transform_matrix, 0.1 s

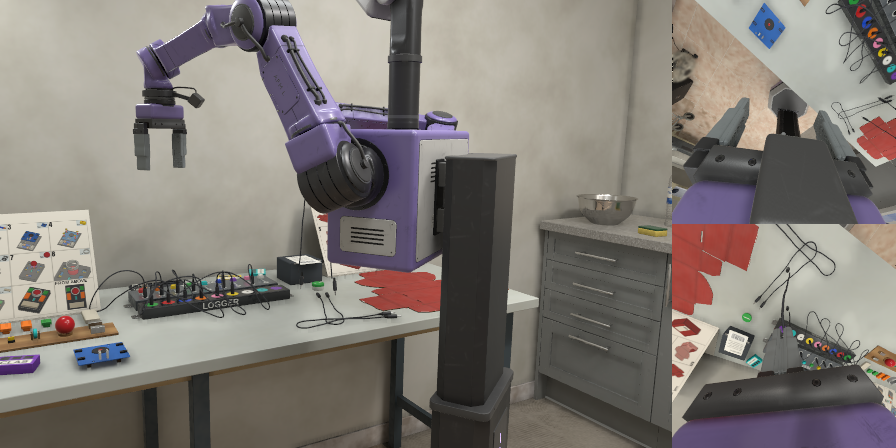R 427 -324 337, 5 -1 -100, -8 100 -2, 2. L 537 152 428, 0 0 -100, 0 -100 0, 94. Base. Camera -376 1090 503, 46 -87 -16, -88 -47 1
right matrix: -0.995 -0.084 0.046 0.427 -0.085 0.996 -0.013 -0.324 -0.045 -0.017 -0.999 0.337; gripper: 0.002
left matrix: 1.000 0.000 -0.001 0.537 0.000 -1.000 0.001 0.152 -0.001 -0.001 -1.000 0.428; gripper: 0.094
base: 0.000 0.000 0.000

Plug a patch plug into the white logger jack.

right matrix: -0.995 -0.093 0.047 0.427 -0.094 0.996 -0.012 -0.324 -0.045 -0.017 -0.999 0.337; gripper: 0.000
left matrix: 1.000 0.000 0.000 0.537 0.000 -1.000 0.001 0.152 0.000 -0.001 -1.000 0.429
base: 0.000 0.000 0.105
